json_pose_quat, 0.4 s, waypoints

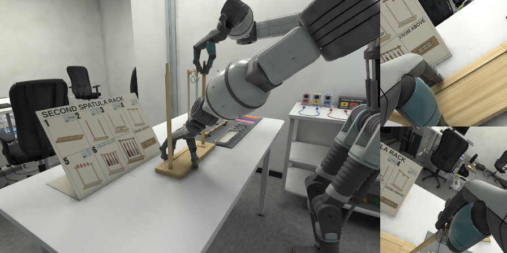R 632 134 365, 0 2 -100, 95 -30 0, 1, tips 23 48 152, 33 65 152, 8 75 155. L 682 327 21, 1 -1 -100, -97 22 -1, 108, tips 23 7 153, 31 -123 156, 6 -119 155. Base. Camera 420 1089 420, 27 -91 -30, -96 -28 -1
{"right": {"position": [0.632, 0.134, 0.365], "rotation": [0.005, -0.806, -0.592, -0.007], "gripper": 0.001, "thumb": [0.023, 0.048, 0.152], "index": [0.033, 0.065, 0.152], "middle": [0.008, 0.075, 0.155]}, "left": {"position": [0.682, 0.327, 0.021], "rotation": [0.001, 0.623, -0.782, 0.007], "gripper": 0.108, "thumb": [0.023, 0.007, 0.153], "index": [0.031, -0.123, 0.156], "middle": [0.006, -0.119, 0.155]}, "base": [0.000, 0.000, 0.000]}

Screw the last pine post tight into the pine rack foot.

{"right": {"position": [0.632, 0.130, 0.364], "rotation": [0.001, -0.798, -0.603, 0.002], "gripper": 0.003, "thumb": [0.023, 0.047, 0.152], "index": [0.033, 0.066, 0.152], "middle": [0.008, 0.076, 0.155]}, "left": {"position": [0.681, 0.330, 0.016], "rotation": [0.004, 0.623, -0.782, 0.000], "gripper": 0.093, "thumb": [0.020, -0.010, 0.156], "index": [0.030, -0.117, 0.157], "middle": [0.005, -0.113, 0.155]}}
